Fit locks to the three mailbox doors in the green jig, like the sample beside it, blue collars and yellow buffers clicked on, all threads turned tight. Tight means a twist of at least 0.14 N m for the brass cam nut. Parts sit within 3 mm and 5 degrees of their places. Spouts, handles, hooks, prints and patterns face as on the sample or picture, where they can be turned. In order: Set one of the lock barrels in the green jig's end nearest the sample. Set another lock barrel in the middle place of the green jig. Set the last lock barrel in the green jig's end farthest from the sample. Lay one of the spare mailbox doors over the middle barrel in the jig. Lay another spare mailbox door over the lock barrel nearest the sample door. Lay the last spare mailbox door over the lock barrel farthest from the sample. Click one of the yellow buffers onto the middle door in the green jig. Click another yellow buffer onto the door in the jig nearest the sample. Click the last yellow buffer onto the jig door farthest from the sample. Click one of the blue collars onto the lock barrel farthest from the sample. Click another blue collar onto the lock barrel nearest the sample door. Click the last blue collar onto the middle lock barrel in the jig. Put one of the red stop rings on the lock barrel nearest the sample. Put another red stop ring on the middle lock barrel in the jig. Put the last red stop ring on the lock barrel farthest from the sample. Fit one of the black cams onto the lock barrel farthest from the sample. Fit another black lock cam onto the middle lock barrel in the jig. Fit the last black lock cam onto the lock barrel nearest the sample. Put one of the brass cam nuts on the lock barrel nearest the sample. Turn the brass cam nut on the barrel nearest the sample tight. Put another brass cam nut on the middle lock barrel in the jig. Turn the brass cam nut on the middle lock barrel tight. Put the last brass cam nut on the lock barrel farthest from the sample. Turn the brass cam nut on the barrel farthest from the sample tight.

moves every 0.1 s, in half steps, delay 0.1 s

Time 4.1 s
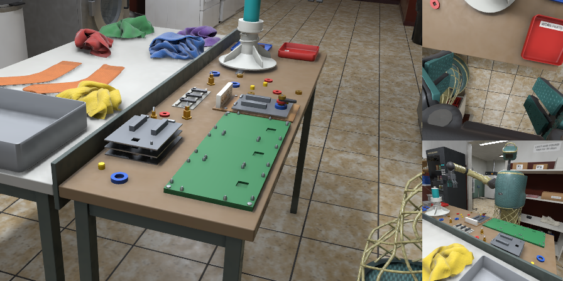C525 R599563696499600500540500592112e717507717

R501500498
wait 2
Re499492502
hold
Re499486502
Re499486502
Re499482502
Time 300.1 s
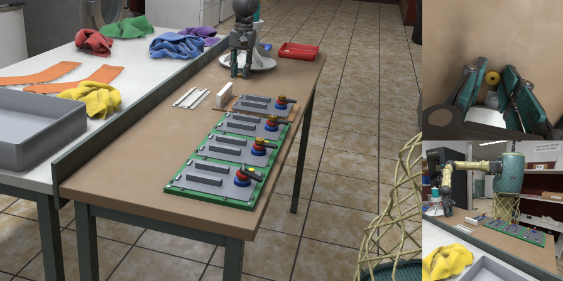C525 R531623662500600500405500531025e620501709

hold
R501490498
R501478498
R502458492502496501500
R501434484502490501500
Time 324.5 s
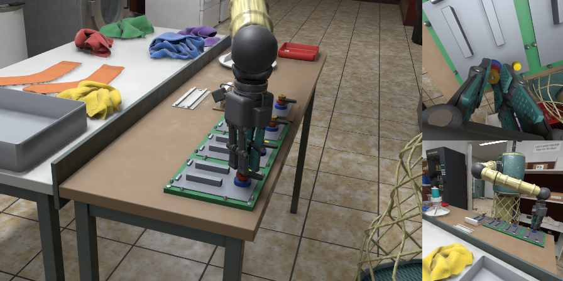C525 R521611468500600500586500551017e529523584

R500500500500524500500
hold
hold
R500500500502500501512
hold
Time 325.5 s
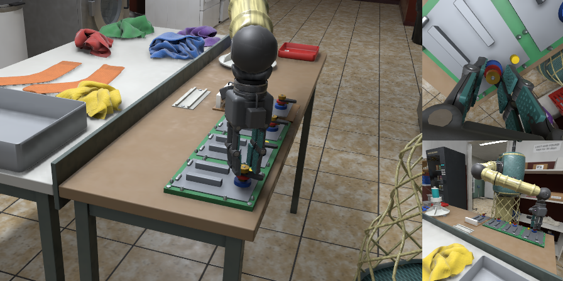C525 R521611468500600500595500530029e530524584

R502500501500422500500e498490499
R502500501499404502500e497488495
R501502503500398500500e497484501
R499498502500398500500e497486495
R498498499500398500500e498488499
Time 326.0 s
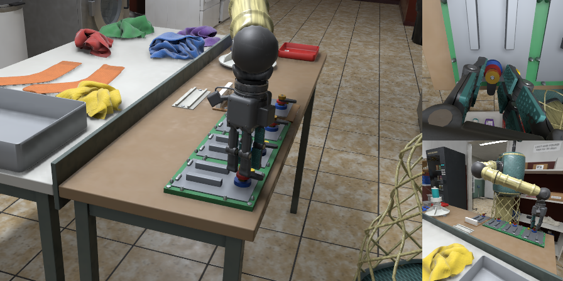C525 R521611468500600500549500587029e529521583

R501500498500396500500
R502500501500398500500e494454487
R500498500500398500500
R500498500500398500500e497472491
R500500500500396500500e499492496
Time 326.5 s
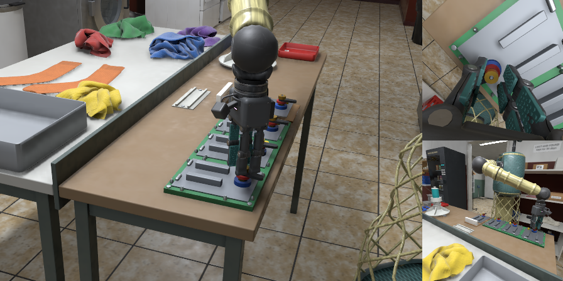C525 R521611468500600500455500589029e528513581

R500500500500396500500
R501500498500398500500e499492496
R503500499500398500500e500500500
R502500501501396498500
R499498502500398500500e499488497
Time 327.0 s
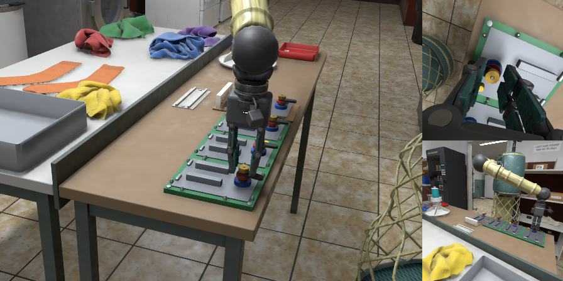C525 R521611468499600500401499512029e528511580

R498498499498398499500e499496502
R500500500498396499500e500500500
R500500500500398500500e500494500
R502500501500398500500e499494496
R501498498500396500500e499492496
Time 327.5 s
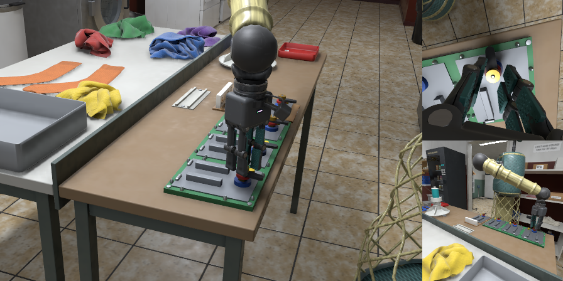C525 R521611469500600500434500425029e528509579

R500500500500396500500e500494500
R500500500500398500500e500494500
R500500500500398500500e500496500
R500500500500396500500
R500500500498398499500e499494496
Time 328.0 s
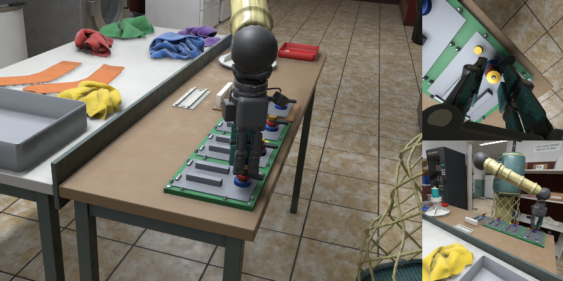C525 R521611468500600500526500403029e527507578

R501498498498410499500e500502500
R502500501500428500500
R500498500500456500500
hold
R500500500500498500500
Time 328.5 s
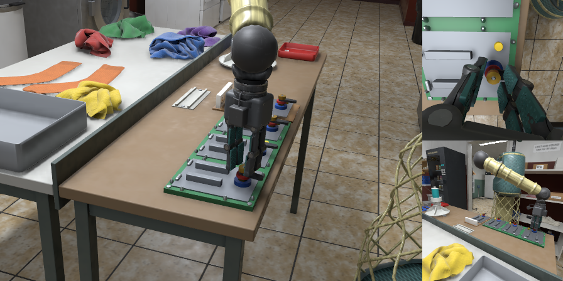C525 R521611468500600500584500446029e527505578

hold
R500500500500500500471
hold
hold
hold
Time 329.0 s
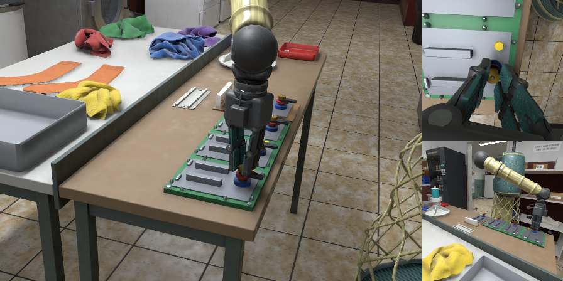C525 R521611468500600500585500447017e527505578

R499500502500502500500
R500500500500522500500e500504506
R500500500500550500500e500506506
R500500500500574500500e500506500
R500500500500592500500e501508504
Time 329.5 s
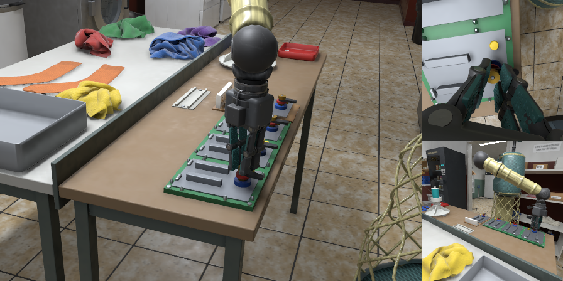C525 R521611468500600500569500427017e527506578

R500500500502602501500
R500500500500604500500e500504500
R500500500500602500500e500508506
R499500502500602500500e500506506
R500500500502604501500e501508498
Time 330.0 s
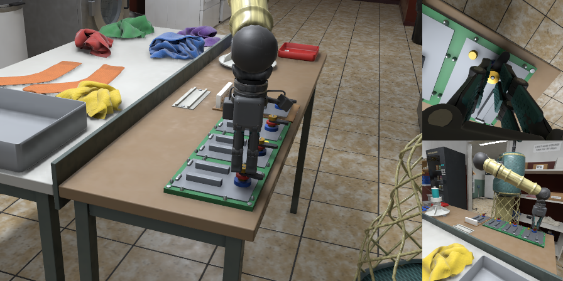C525 R521611468500600500480500402017e527507579

R500500500502604501500
R500500500502604501500e501506504
R499500502502604501500
R499500502502602501500e501508504
R500500500502602501500
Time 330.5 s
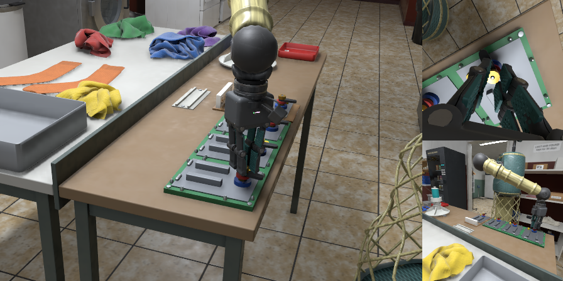C525 R521611468500600500407500462017e528509579

R500500500501604503500e501508504
R500500500502604501500
R499500502500602500500e501508504
R499500502502602501500e501512503
R499500502502602501500
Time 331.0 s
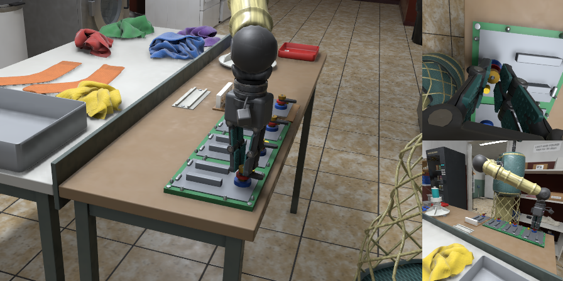C525 R521611468500600500417501556017e528511580

R500500500502602501500e501508504
R500500500502604501500
R500500500502604501500e501510503
R500500500502604501500e502514501
R500500500502602501500e501510503
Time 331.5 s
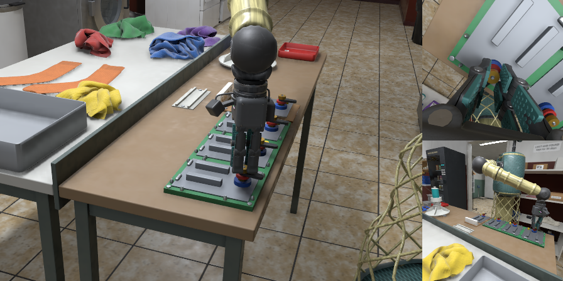C525 R521611468500600500501500600017e528514581

R499500502502602501500e501510503
R499500502502602501500
R500500500502602501500e501510503
R500500500502594501500
R500500500499578502500e501510503
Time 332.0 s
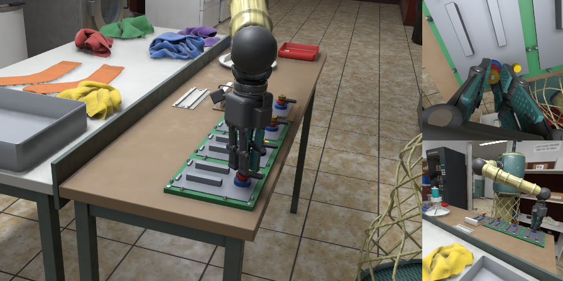C525 R521611468500600500583500556017e528516582

R500500500500550500500
R500500500500520500500
hold
hold
R500500500500500500512
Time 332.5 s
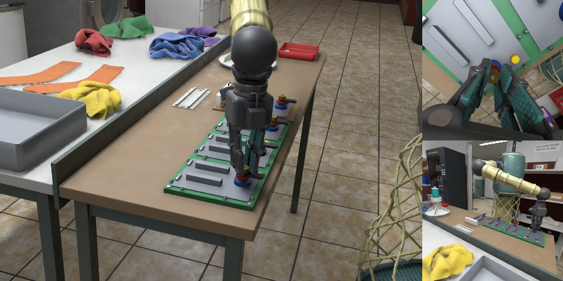C525 R521611468500600500596500529017e529518582

hold
hold
hold
R501500498500494500500
R501500498500470500500e500498500
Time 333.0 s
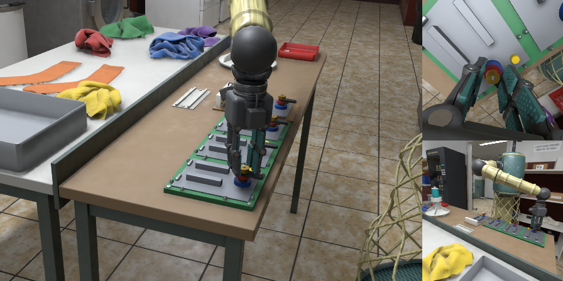C525 R521612468500600500596500529029e529518582

R500498500499442502500
R500498500499420502500e499492497
R500498500500406500500e499492497
R502502501501398498500e499490497
R500500500500396500500e499490497
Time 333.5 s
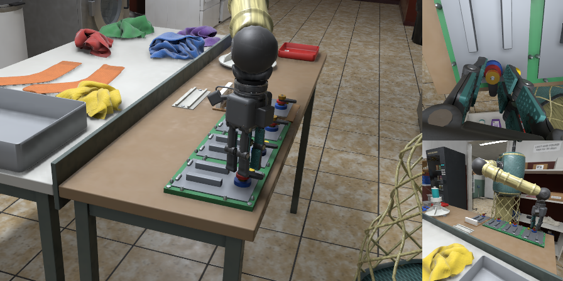C525 R521611468500600500556500583029e528516582

R502500501500398500500e499494496
R502498501500398500500
R500498500500398500500e499488497
R501500498500396500500
R500502500500396500500e499494496
